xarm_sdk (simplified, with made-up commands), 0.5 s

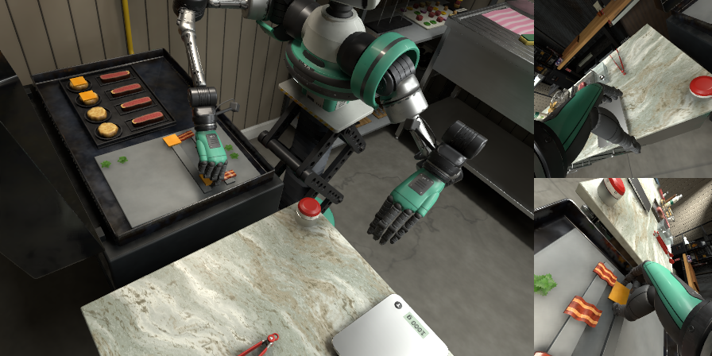R 486 54 25, 23 -3 -97, 10 100 0, 23, tips 15 20 124, 14 74 125, 7 43 71, -10 40 63, -21 39 57. L 321 495 194, 0 0 -100, -100 0 0, 96, tips 15 12 123, 21 -106 124, 4 -106 125, -13 -107 122, -28 -104 102. Base. Camera 943 668 848, -52 -46 -72, -76 64 14
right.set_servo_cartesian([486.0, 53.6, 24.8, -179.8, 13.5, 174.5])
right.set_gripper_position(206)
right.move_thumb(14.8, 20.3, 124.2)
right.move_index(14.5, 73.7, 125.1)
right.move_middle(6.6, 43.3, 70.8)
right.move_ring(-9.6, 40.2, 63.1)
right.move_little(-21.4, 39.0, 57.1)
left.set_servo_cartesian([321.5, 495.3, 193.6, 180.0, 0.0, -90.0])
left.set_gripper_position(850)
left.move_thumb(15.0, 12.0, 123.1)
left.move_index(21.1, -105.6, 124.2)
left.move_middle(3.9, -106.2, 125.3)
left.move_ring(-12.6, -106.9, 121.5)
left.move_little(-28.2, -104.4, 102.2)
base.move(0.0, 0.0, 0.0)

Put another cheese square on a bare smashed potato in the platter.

right.set_servo_cartesian([485.6, 52.7, 45.7, -179.5, 13.4, 174.6])
right.set_gripper_position(73)
right.move_thumb(15.2, 24.3, 123.6)
right.move_index(14.8, 68.0, 124.2)
right.move_middle(6.6, 43.4, 68.5)
right.move_ring(-9.6, 41.3, 61.0)
right.move_little(-20.3, 39.9, 56.1)
left.set_servo_cartesian([321.8, 495.2, 193.6, 180.0, 0.0, -90.0])
